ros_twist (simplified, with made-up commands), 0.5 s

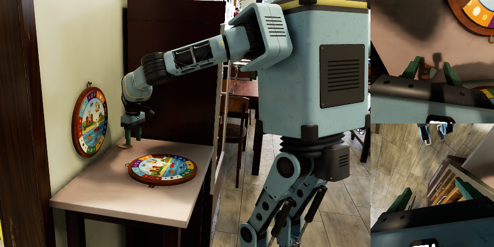R 286 -89 330, 0 0 -100, 0 100 0, 110. L 483 471 47, -1 -1 -100, -46 89 0, 59. Base. Camera -816 1038 569, 80 -52 -30, -53 -85 4

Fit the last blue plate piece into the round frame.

right_twist: {linear: {x: 0.000, y: 0.000, z: 0.000}, angular: {x: 0.00, y: 0.00, z: 0.00}}
right_gripper: {position: 0.110}
left_twist: {linear: {x: 0.079, y: 0.040, z: -0.023}, angular: {x: -0.01, y: 0.00, z: 0.08}}
left_gripper: {position: 0.059}
cmd_vel: {linear: {x: 0.000, y: 0.000}, angular: {z: 0.000}}
